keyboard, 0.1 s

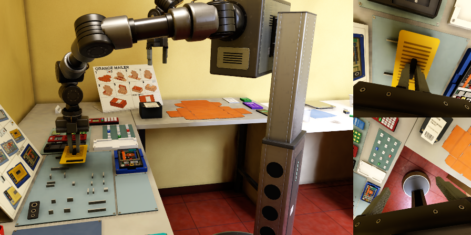R -90 141 1510, 0 100 0, 54 0 84, 110. L -369 423 1060, -1 100 0, 98 1 22, 13. Base. Camera 476, 0 27 96, 100 -2 0

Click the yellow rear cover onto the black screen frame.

L> d25 w3 x13
